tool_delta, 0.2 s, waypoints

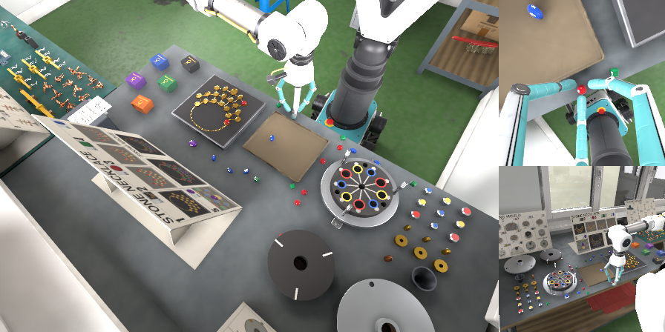R 97 655 534, 0 100 0, 9 0 100, 22, tips 0 -17 200, 15 9 199, -15 8 200. Base. Camera 668, -6 88 46, 100 7 0

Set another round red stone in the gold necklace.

R500500502500500500501t500500499i499499500m500500500 B500500500
